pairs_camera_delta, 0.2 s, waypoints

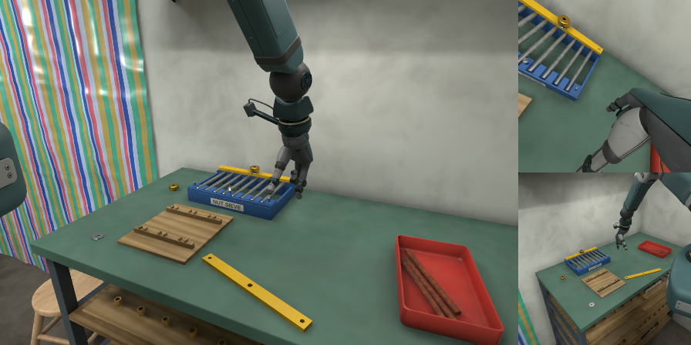R 58 42 684, -27 96 3, 61 14 78, 72, tips 15 -12 123, 15 106 124, 6 44 74. Base. Camera 393, 0 -93 -36

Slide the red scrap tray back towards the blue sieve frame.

position x=+39 y=+13 z=-37 rotation rx=-0.7 ry=+4.9 rz=+2.7 grip=+1 thumb thumb_x=+0 thumb_y=+0 thumb_z=+0 index index_x=+0 index_y=+0 index_z=+0 middle middle_x=+0 middle_y=+0 middle_z=+0
